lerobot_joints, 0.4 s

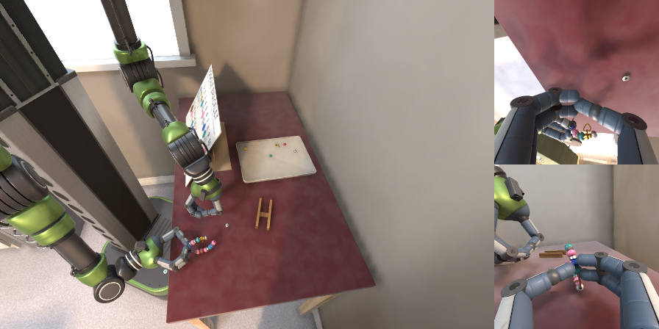R joints 24 -3 35 93 -95 -63, 400 -129 59, 89 43 13, 44 -90 -1, 3, tips 0 -11 129, 12 9 130, -12 11 131. L joints -35 -9 96 -13 -53 -124, 387 -29 64, -9 -34 -93, 98 13 -15, 0, tips 0 6 128, 12 -5 130, -12 -4 130. Torso joints 755. Base. Camera 625 -303 732, -20 61 -77, 94 35 2
{"right_j1.pos": 24.1, "right_j2.pos": -3.0, "right_j3.pos": 34.7, "right_j4.pos": 93.0, "right_j5.pos": -95.4, "right_j6.pos": -62.5, "right_grip.pos": 3, "right_thumb_x.pos": 0.0, "right_thumb_y.pos": -10.7, "right_thumb_z.pos": 128.9, "right_index_x.pos": 11.5, "right_index_y.pos": 8.7, "right_index_z.pos": 130.2, "right_middle_x.pos": -11.5, "right_middle_y.pos": 10.8, "right_middle_z.pos": 130.8, "left_j1.pos": -35.3, "left_j2.pos": -9.4, "left_j3.pos": 96.0, "left_j4.pos": -12.9, "left_j5.pos": -52.6, "left_j6.pos": -124.2, "left_grip.pos": 0, "left_thumb_x.pos": 0.0, "left_thumb_y.pos": 5.7, "left_thumb_z.pos": 128.3, "left_index_x.pos": 11.5, "left_index_y.pos": -4.9, "left_index_z.pos": 129.9, "left_middle_x.pos": -11.5, "left_middle_y.pos": -4.2, "left_middle_z.pos": 130.0, "t1.pos": 755.1, "forward.pos": 0.0, "left.pos": 0.0, "turn_left.pos": 0.0}

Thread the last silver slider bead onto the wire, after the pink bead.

{"right_j1.pos": 24.5, "right_j2.pos": -1.1, "right_j3.pos": 30.4, "right_j4.pos": 92.4, "right_j5.pos": -95.9, "right_j6.pos": -64.8, "right_grip.pos": 0, "right_thumb_x.pos": 0.0, "right_thumb_y.pos": -7.3, "right_thumb_z.pos": 127.4, "right_index_x.pos": 11.5, "right_index_y.pos": 6.7, "right_index_z.pos": 129.1, "right_middle_x.pos": -11.5, "right_middle_y.pos": 3.8, "right_middle_z.pos": 126.5, "left_j1.pos": -35.4, "left_j2.pos": -9.4, "left_j3.pos": 95.3, "left_j4.pos": -13.0, "left_j5.pos": -51.9, "left_j6.pos": -123.9, "left_grip.pos": 0, "left_thumb_x.pos": 0.0, "left_thumb_y.pos": 5.3, "left_thumb_z.pos": 127.3, "left_index_x.pos": 11.5, "left_index_y.pos": -4.7, "left_index_z.pos": 129.3, "left_middle_x.pos": -11.5, "left_middle_y.pos": -3.8, "left_middle_z.pos": 129.4, "t1.pos": 755.1, "forward.pos": 0.0, "left.pos": 0.1, "turn_left.pos": 0.0}
